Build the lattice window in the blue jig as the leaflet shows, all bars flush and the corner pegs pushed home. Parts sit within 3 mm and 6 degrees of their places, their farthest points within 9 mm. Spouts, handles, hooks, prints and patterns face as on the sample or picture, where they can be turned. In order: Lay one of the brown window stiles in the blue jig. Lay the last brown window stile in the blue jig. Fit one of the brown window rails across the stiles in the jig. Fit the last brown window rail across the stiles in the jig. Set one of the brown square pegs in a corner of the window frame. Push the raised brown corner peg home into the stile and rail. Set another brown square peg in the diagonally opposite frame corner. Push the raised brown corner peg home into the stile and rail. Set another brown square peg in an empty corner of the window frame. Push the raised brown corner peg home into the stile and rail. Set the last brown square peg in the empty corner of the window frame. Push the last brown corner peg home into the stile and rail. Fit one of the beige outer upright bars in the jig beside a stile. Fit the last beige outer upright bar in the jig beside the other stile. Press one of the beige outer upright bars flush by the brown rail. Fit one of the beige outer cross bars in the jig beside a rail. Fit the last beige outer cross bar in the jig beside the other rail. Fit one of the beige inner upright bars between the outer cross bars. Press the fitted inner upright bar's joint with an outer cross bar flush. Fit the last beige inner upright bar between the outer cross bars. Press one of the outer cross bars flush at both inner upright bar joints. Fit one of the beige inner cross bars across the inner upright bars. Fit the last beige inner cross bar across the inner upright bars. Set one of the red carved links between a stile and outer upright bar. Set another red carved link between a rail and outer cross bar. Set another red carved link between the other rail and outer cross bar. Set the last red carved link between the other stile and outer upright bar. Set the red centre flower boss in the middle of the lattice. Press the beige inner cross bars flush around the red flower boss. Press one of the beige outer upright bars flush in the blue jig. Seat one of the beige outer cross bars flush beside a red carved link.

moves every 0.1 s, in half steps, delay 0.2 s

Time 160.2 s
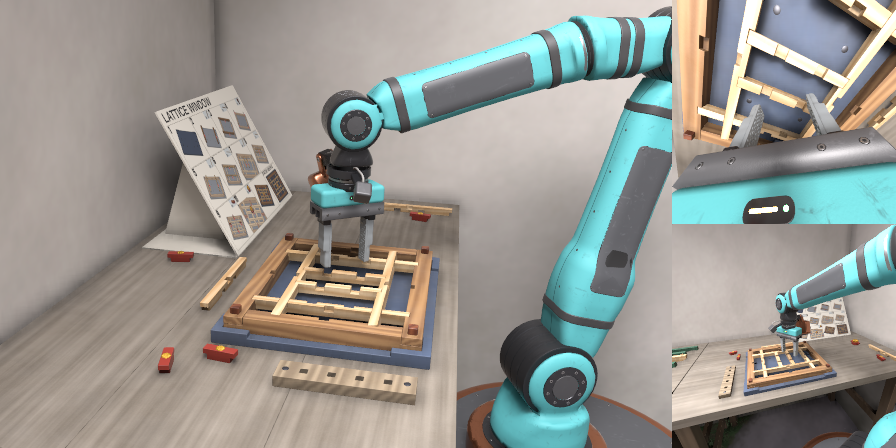C518 R508601503500600500408500461060

R500498500500566500500
R500498500500550500500
R500498500500530500500
hold
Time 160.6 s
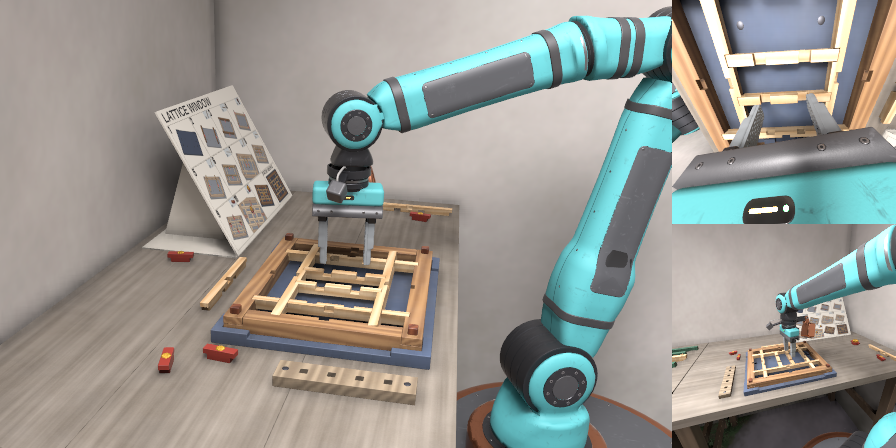C518 R508601503500600500400500505060

R503498499
hold
hold
R521504497
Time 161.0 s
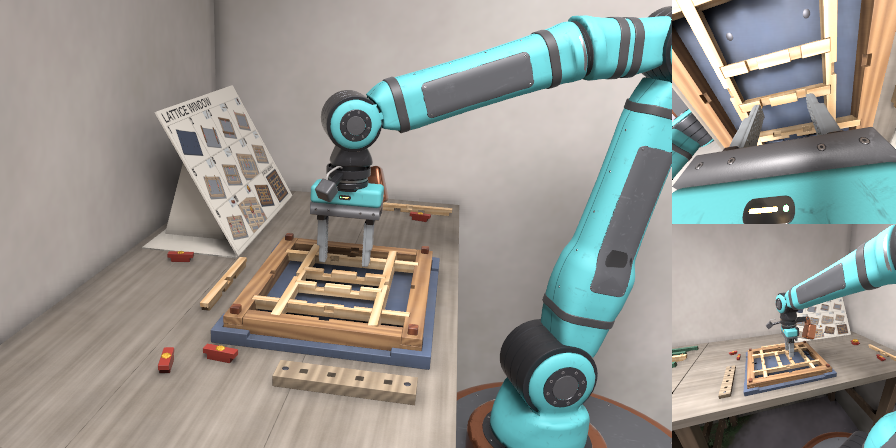C518 R508601503500600500402500519060

R541508493501500503500
R558512490500500504500
R558512490501500507500
R541518493
R521520497
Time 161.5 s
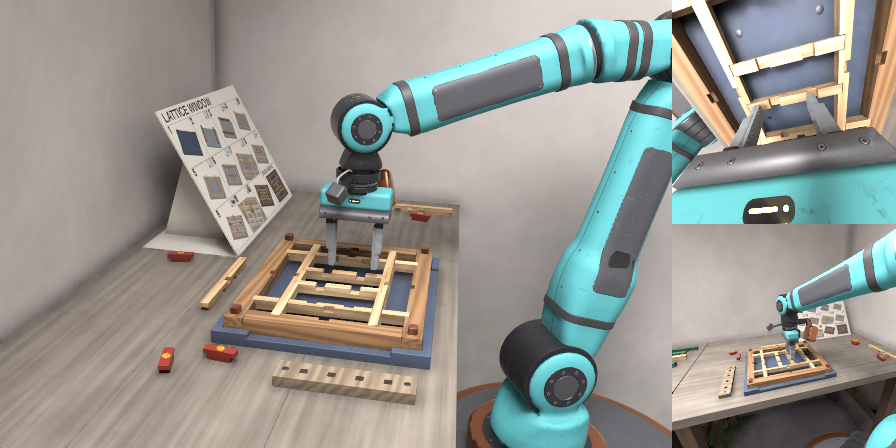C518 R513603502499600500402499519060

R507524499
R503524499
R502530501
R502536501
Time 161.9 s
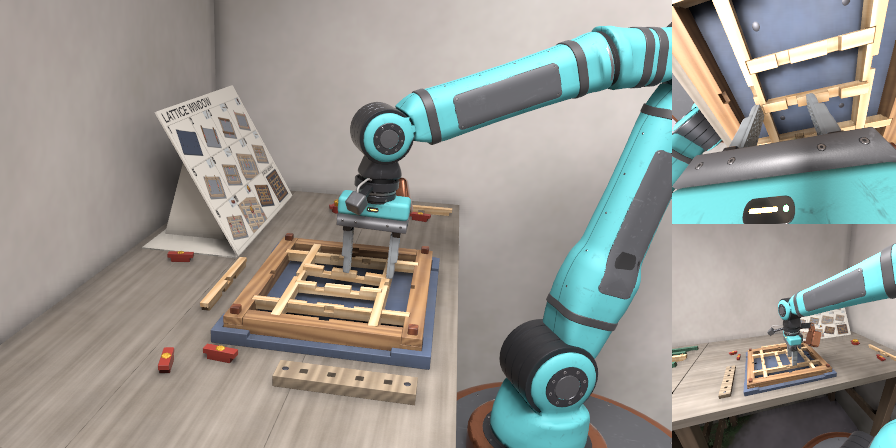C518 R518605501497600501402497518060

R500536500
R500536500
hold
hold
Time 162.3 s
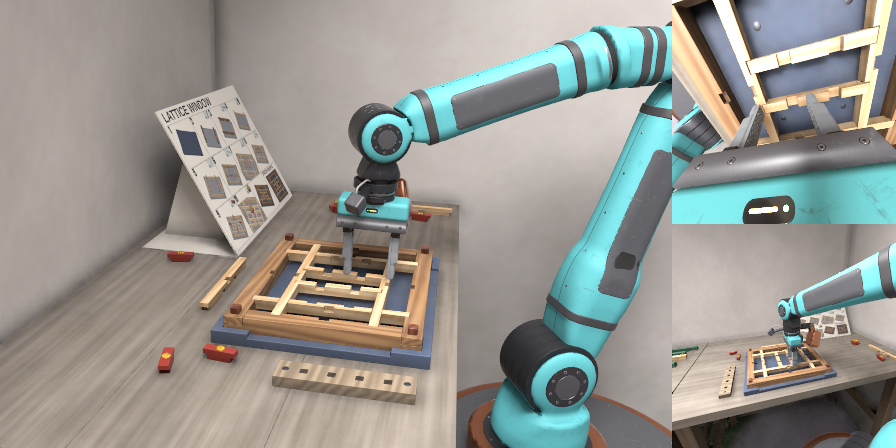C518 R518606501499600500402499518060

R500508500
R498484495
R492470463
R488464429
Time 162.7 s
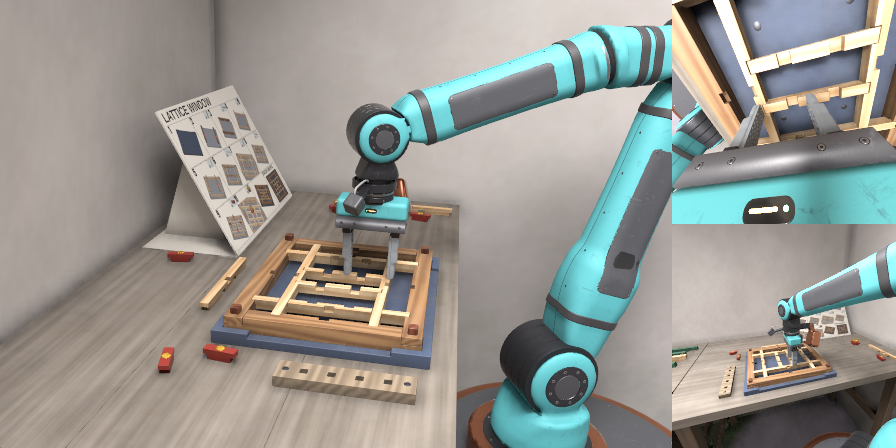C518 R518606501500600500402500518060

R487482418
R489508430
R493522459
R498526481
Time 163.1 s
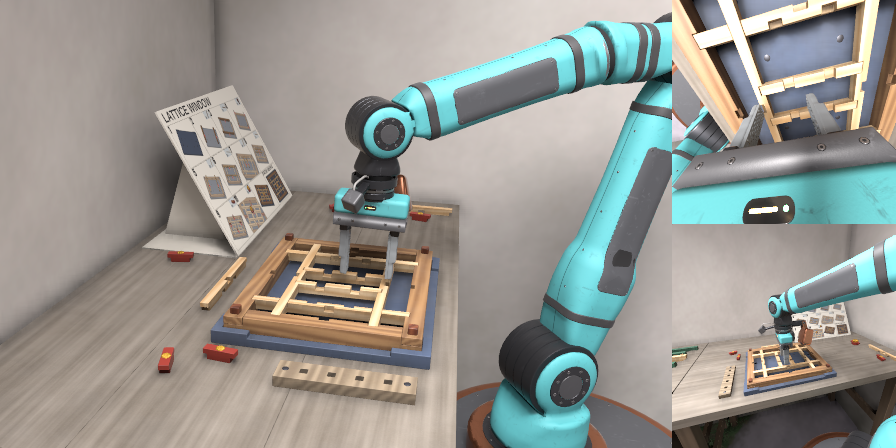C518 R516602491497600501402497518060

R500524496
R503524499
R500528500
R502534501
